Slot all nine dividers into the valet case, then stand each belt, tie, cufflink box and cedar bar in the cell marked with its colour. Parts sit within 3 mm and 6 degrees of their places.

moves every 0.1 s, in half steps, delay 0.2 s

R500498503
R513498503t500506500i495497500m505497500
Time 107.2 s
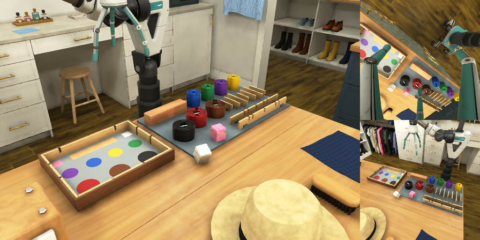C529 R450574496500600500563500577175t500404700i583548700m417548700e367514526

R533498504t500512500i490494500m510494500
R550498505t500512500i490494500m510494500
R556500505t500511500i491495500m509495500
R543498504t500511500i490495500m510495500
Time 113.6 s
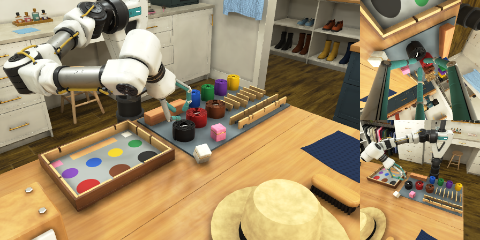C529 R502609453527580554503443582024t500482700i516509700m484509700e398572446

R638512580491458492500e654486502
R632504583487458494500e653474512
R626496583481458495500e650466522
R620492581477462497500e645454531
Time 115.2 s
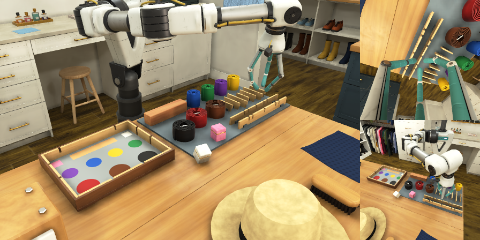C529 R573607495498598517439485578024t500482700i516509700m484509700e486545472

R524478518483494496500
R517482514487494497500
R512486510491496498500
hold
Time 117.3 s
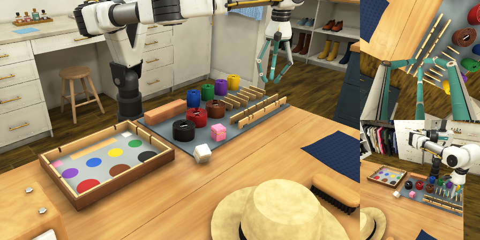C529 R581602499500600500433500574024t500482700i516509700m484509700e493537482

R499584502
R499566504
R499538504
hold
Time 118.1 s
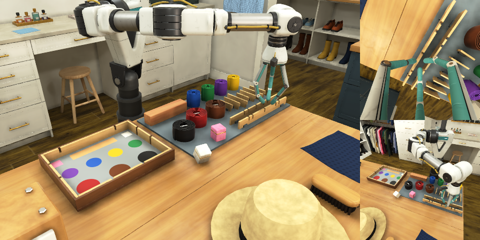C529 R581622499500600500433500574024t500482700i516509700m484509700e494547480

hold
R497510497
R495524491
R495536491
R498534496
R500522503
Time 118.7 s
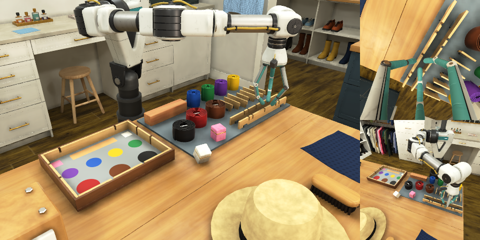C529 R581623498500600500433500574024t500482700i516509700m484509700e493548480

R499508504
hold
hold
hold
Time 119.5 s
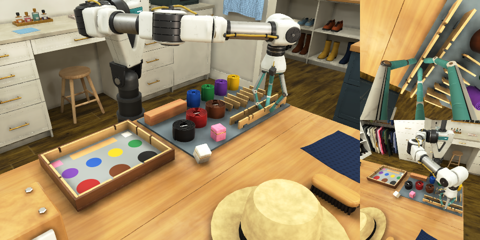C529 R581628497500600500433500574021t500485700i515509700m485509700e493550479

Rt500517494i497498499m503498499
Ri495495498m505495498
Ri495492497m506492497
R498498506i494489496m506489496
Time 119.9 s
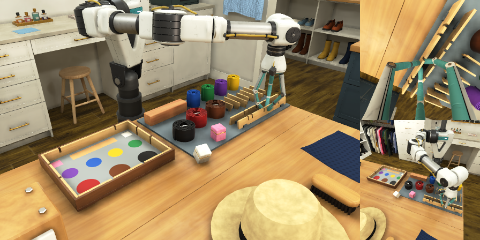C529 R581628497500600500433500574012t500495699i513510700m487510700e493550479

Ri494486495m506487495
Ri494485495m506485495
hold
hold
R499474504
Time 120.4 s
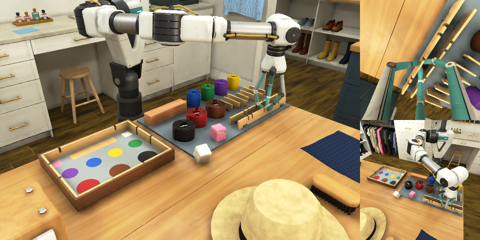C529 R581629497500600500433500574010t500494699i512508699m488508699e493550479

R493452502
R474428494
R448422481e456454459
R416434467e430456434
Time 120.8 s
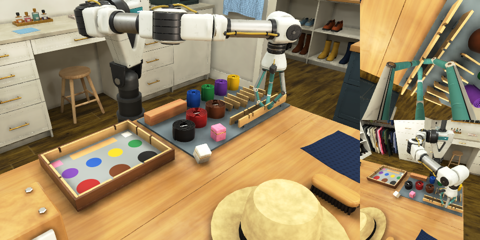C529 R581625497500600500433500574010t500493699i512507699m488507699e493548479

R394452459502500501500
R382474455503500503500
R380486453
R379494455502500504500
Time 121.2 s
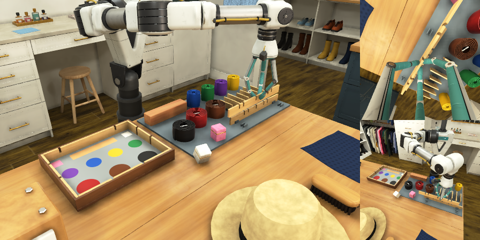C529 R568614492500600500433500574010t500493699i512507699m488507699e481541468

R378496456502500504500
R378496456
R378496456502500504500
R379498455
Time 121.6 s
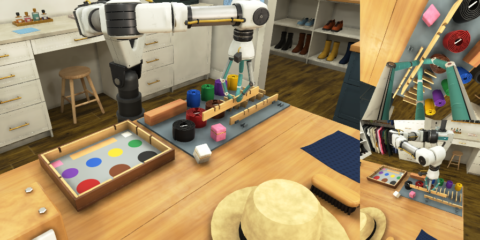C529 R546612483499600501433499574010t500493699i512507699m488507699e462540455

R379498455503500503500e382508467
R378498454503500503500
R376498455503500503500
R378496456502500504500
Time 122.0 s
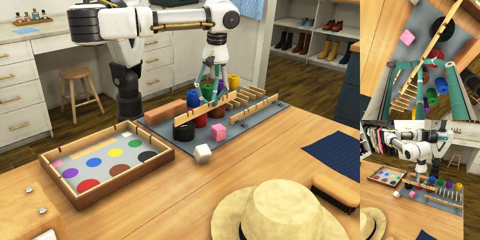C529 R524612474498600502433497574010t500493699i512507699m488507699e440541446

R378498456502500504500
R379498455502500504500
R379498455502500504500
R379496455
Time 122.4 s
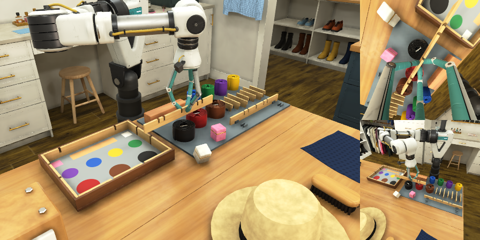C529 R502612465497600504433495574010t500493699i512507699m488507699e418544443

R379496455502500504500
R379496455
R379498455
R378498456502500504500
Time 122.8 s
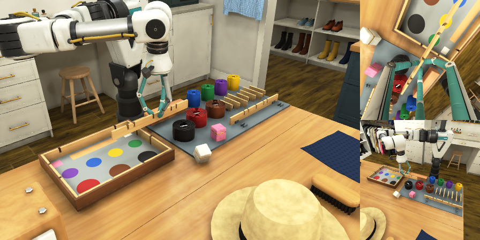C529 R480612456496600505433493574010t500493699i512507699m488507699e395549445

R378500456
R385504457
R392510461
R420522471
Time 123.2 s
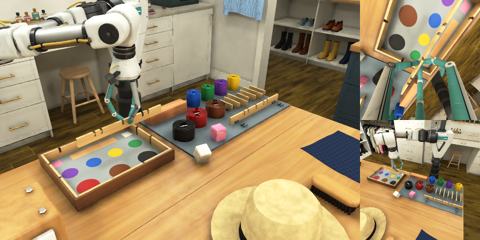C529 R458612447495600507434492574010t500493699i512507699m488507699e375555452

R449528484
R478522492
R493510499e494510508
hold
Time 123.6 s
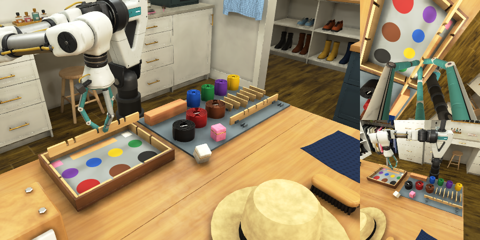C529 R444615441494600507434491574010t500493699i512507699m489507699e363559460

hold
hold
hold
hold
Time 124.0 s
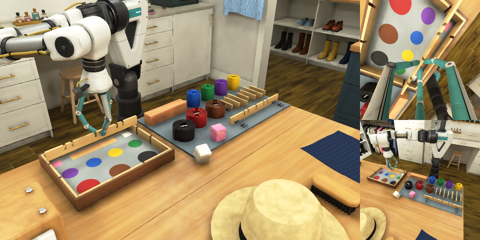C529 R442618440494600507434491574010t500493699i512507699m488507699e362560460

hold
hold
hold
R502496504
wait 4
R500500503495500491500
R499504504490500484500
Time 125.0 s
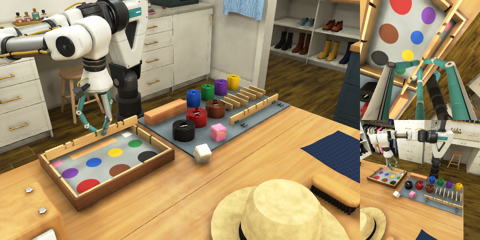C529 R442618440494600507434491574010t500493699i512507699m488507699e362560460

R496502505489500485500
R497500503
R500502503
R502508501
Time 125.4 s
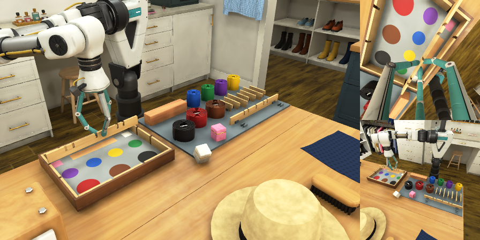C529 R442618440501600502433500574010t500493699i512507699m489507699e358561463

R499510502
R496510502
R499510502
R499510504497500503500
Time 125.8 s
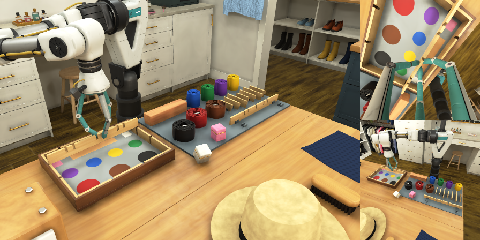C529 R442620440501600501433500574010t500493699i512507699m488507699e357561464

R502510504496500505500
R503510505
R502508504
R499506504
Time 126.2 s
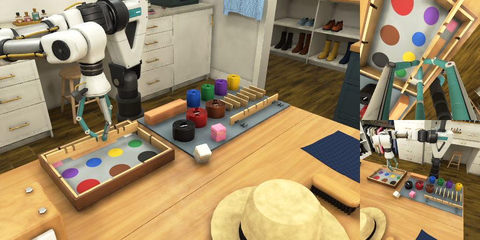C529 R442623440500600500433500574010t500493699i511507699m488507699e357561464

R499506504
R500508503
R500510503
R500510503
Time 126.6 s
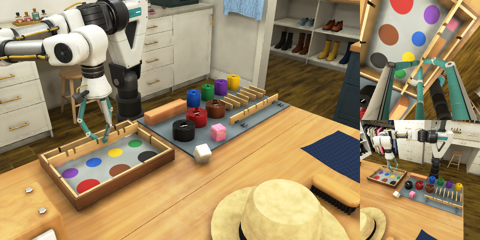C529 R442624440499600500433500574010t500493699i512507699m489507699e358561464

R500510503
R500510503e495508506
R500510503
R500510503
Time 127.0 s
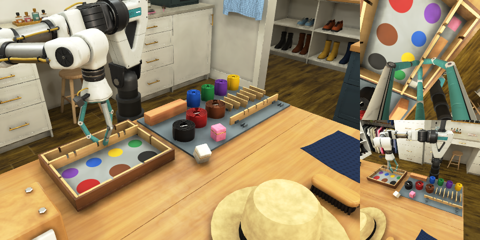C529 R442626440499600500433500574009t500493699i512507699m489507699e357561464

hold
R499502502
R499502502i500500501m500500501
hold
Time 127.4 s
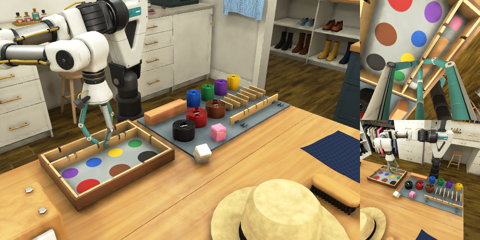C529 R442628440499600500433500574009t500493699i512507699m489507699e357562464

Ri500499501m500499501
Ri499494500m500494500
Rt500505498i500497500m500497500
R498498506t500499500i500499499m500499499
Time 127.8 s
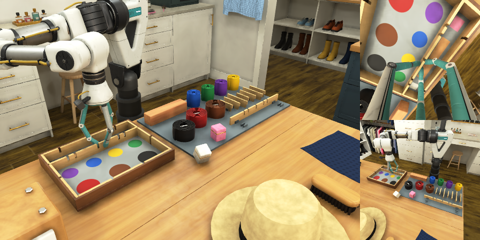C529 R443628439500600499433500574011t500496698i512511700m488511700e357562464

R498498506t500498500i501500499m499500499
R498496506t500498500i502501500m498501500
Rt500498500i503501500m497501500
R499494504t500498500i504502500m496502500
R500482503t500490500i504501500m496501500
R502462504i502499500m498499500
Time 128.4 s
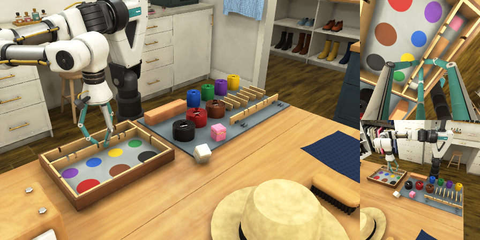C529 R442628440499600500433500574017t500492699i514512700m486511700e357562464

R523446513i499497500m501497500
R552440528t500498501m501497500
R582448539
R601464550
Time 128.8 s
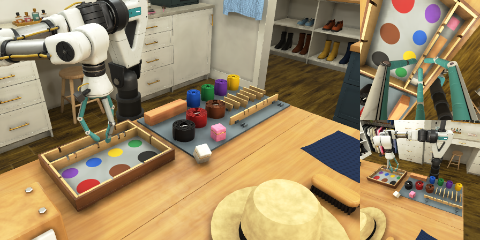C529 R444622441500600500433500575024t500482699i516510700m484510700e358561463

R610478555
R614488557
R614494557
R614498557
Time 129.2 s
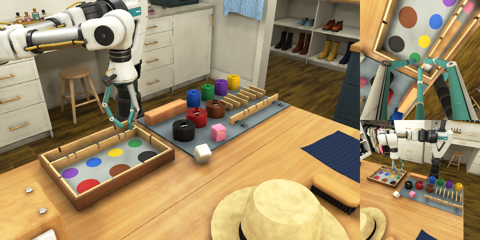C529 R462616449499600499433500574023t500482700i515510700m484509700e373556454

R614498557
R614496557
R614496557
R614498557
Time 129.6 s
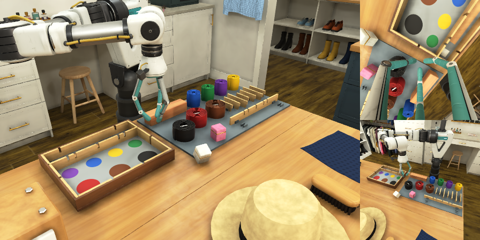C529 R483616459499600499433500574023t500482700i515510700m484509700e394551446

R614498557
R614498557
R614498557500500497500
R614496557
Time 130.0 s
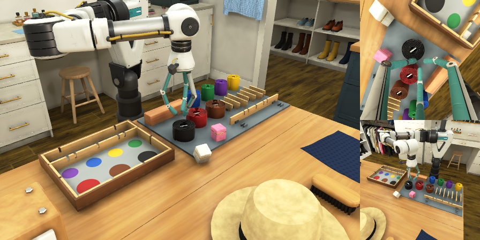C529 R504616469499600500433499574023t500482700i515510700m484509700e417548443

R614498557
R614498557
R614498557
R612496556e605452545
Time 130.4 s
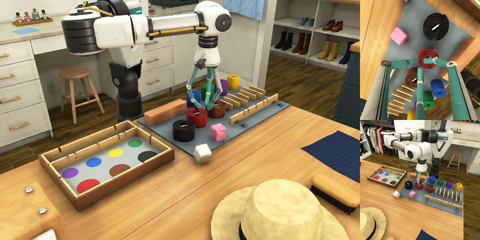C529 R524616479499600500433500574023t500482700i515510700m484509700e440546446

R612498556e603450554
R612494556
R614500557
R613502554
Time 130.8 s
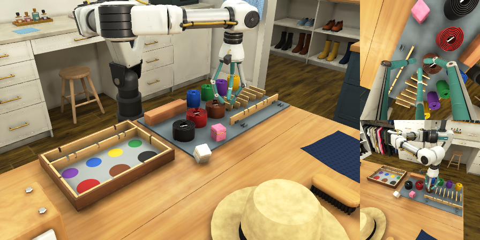C529 R545616489499600500433500574023t500482700i515510700m484509700e461540454

R610504555
R603508554
R582516545
R554526529500500497500
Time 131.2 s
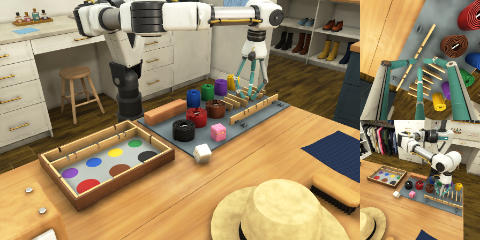C529 R565617499499600500433499574023t500482700i515510700m484509700e480541467

R527526514
hold
hold
hold
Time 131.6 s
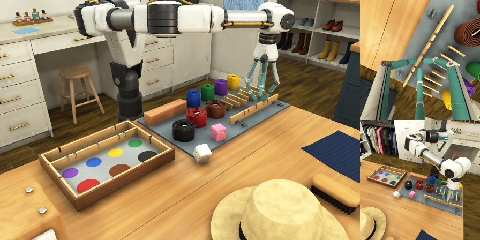C529 R575621504499600500433500575023t500482700i515510700m484509700e490544476

hold
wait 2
R499512504
R497528503
R497538503
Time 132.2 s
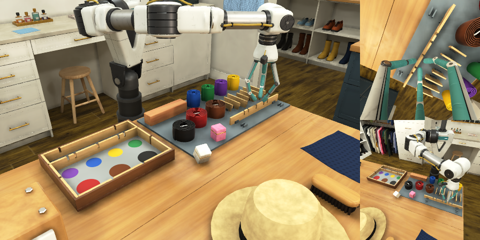C529 R575621504500600500433500574023t500482700i515510700m484509700e490544476

R499534502
R500520503
hold
hold
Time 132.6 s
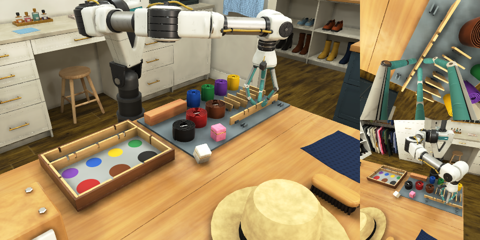C529 R575626504500600500433500574023t500482700i515510700m484509700e490547476

hold
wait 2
Rt500513498i496497500m504498500
hold
Rt500513498
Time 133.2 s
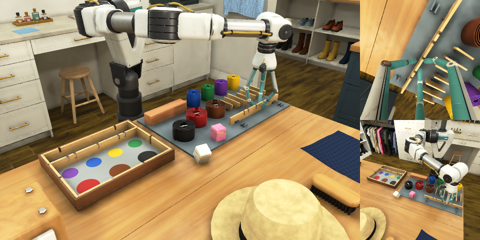C529 R575628504500600500433500574023t500482700i515509700m484509700e490548476

Rt500513497m502498499
Rt500513496i498496498m504496498
Ri497494497m505493497
Ri496491496m506490497
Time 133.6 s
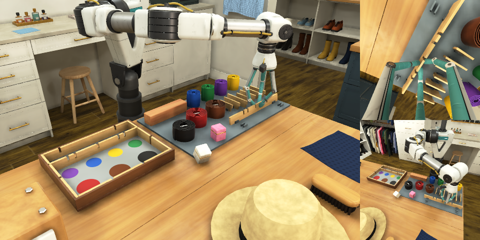C529 R575628504500600500433500575012t500495699i512509701m487509700e490548476

Ri495488496m506488497
Ri495486496m507486496
hold
hold
hold
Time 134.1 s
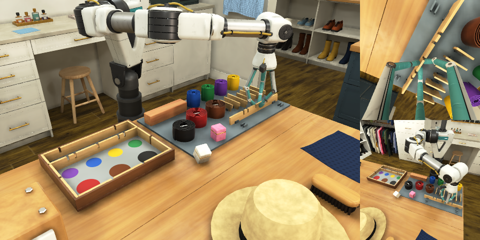C529 R575628504500600500433500574010t500494699i512507699m488507700e490548476

hold
R499474502
R493450499
R475426487
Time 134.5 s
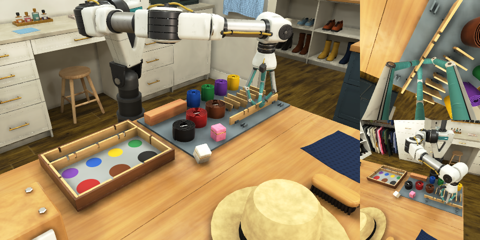C529 R575628504500600500433500574010t500493699i512506699m488506700e490548476

R448420472
R422434454
R401454441502500501500
R389476434
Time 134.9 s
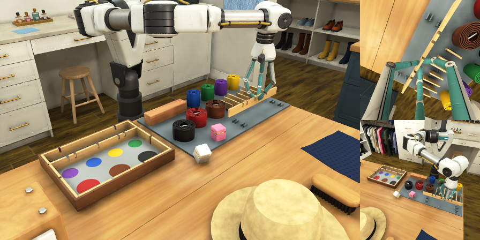C529 R571618502500600500433500575010t500492699i512506699m488506700e486542472

R385486431
R385494431
R385496431
R387496433500500503500e383500450
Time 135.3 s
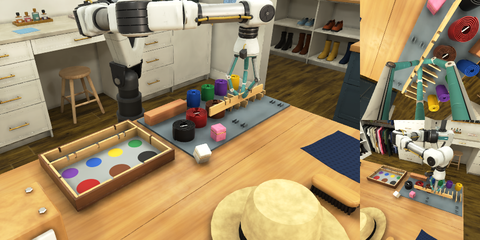C529 R552612490500600500433500575010t500492699i512506699m489506700e468539458

R387496433e382504457
R387498433e381508465
R384500433e375514469
R385496431500500503500e374516477
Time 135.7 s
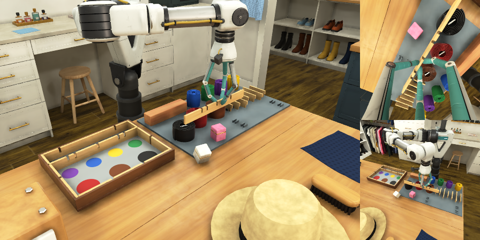C529 R535612478500600501433500575010t500492699i512506699m489506700e447539449

R384496433e375516485
R385498431e377520492
R385498431e376522499
R385496431502500501500
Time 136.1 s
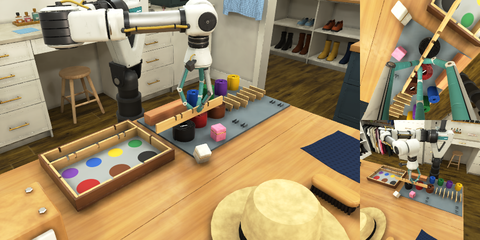C529 R511612463500600501433499575010t500492699i512506699m489506700e425542444

R385498431
R387498433
R387498433500500503500
R387498433
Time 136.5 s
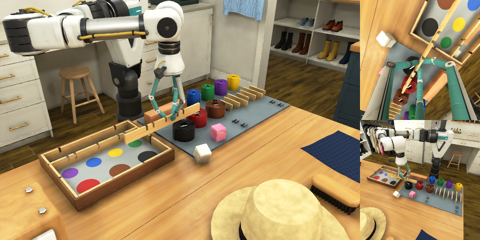C529 R491612450500600502433498575010t500492699i512506699m489506700e402546444

R387500433
R389504434
R396510440
R422520456
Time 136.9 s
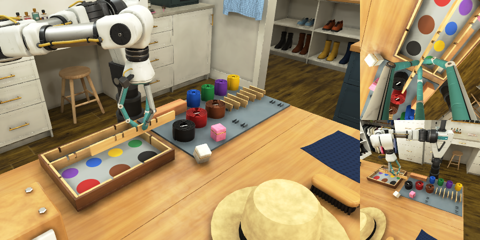C529 R470612437499600502433498575010t500492699i512506699m489506700e384551449

R452528473
R479522488
hold
hold
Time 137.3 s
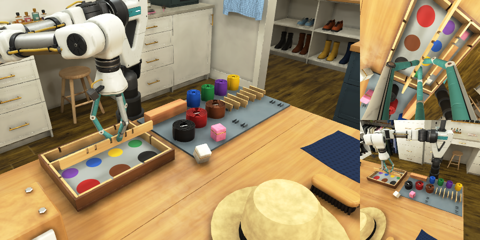C529 R455616428499600502433497575010t500492699i512506699m489506700e373555454

hold
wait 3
R500500503
R500504503496502499500
R500508503494504498500
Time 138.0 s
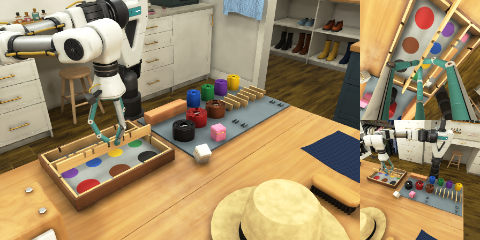C529 R454617427498600502433497575010t500492699i512506699m489506700e372555454

R499510504494502498500
R499510504
R501510506
R503510505
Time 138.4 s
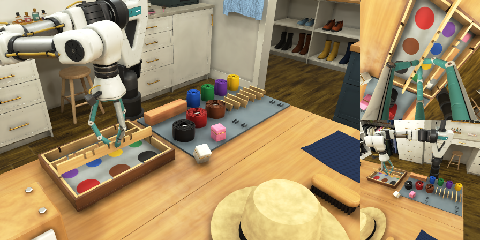C529 R455619427499600499434500576010t500492699i512506699m489506700e371556455

R502508504501500498500
R499508502503500497500
R497508500504500495500
R497508503
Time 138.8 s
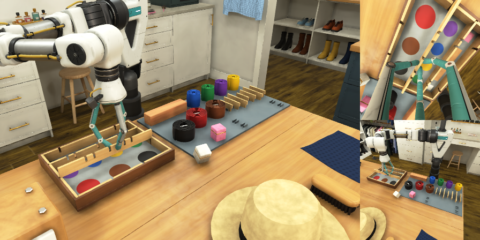C529 R455621427499600499434500575010t500492699i512506699m489506699e371556455

R499506502
R500504503
R500506503
R499508504
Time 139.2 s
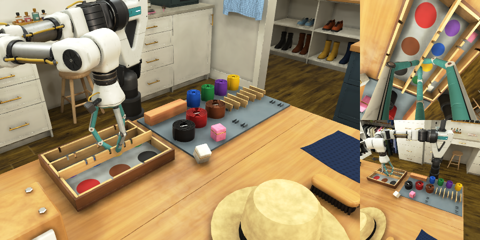C529 R455623427502600501434500575010t500492699i512506699m489506699e370557455

R499510504
R500510503
R500510503
R500512503
